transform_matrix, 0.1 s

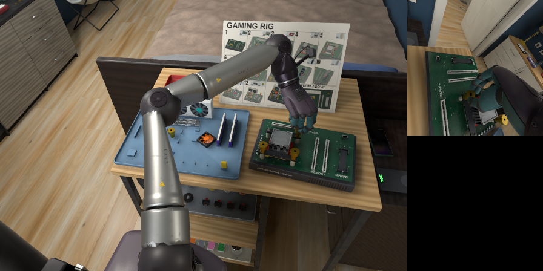R 555 -205 122, 0 -1 -100, -65 -76 0, 13, tips 14 32 125, 24 60 126, 6 59 125, -10 40 66, -21 39 60. Base. Camera -108 -193 774, 62 28 -73, 33 -94 -8
matrix: 0.763 -0.647 0.004 0.555 -0.647 -0.763 -0.008 -0.205 0.008 0.004 -1.000 0.122; gripper: 0.013; thumb: 0.014 0.032 0.125; index: 0.024 0.060 0.126; middle: 0.006 0.059 0.125; ring: -0.010 0.040 0.066; little: -0.021 0.039 0.060
base: 0.000 0.000 0.000

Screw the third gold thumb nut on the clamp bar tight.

matrix: 0.418 -0.908 -0.001 0.556 -0.908 -0.418 0.000 -0.205 -0.001 0.001 -1.000 0.115; gripper: 0.012; thumb: 0.015 0.033 0.125; index: 0.024 0.060 0.125; middle: 0.006 0.062 0.127
